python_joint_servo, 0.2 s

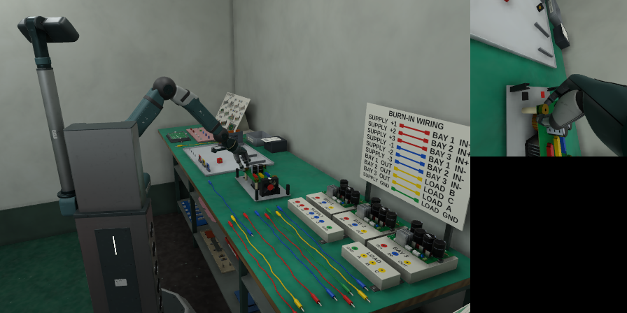R joints 63 35 105 -2 -35, 329 -551 878, -23 -31 -92, 81 -59 0, 12, tips 15 27 125, 15 64 126, 6 44 74. Torso joints 581. Base. Camera -1343 -415 1527, 94 -5 -33, -6 -100 -3
arm.servo_j([1.105, 0.607, 1.831, -0.040, -0.611])
arm.gripper.move(0.012)
arm.move_thumb(0.015, 0.027, 0.125)
arm.move_index(0.015, 0.064, 0.126)
arm.move_middle(0.006, 0.044, 0.074)
torso.move(0.581)
base.move(0.000, 0.000, 0.000)

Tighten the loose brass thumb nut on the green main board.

arm.gripper.move(0.000)
arm.move_thumb(0.017, 0.050, 0.118)
arm.move_index(0.019, 0.042, 0.118)
arm.move_middle(0.006, 0.044, 0.071)
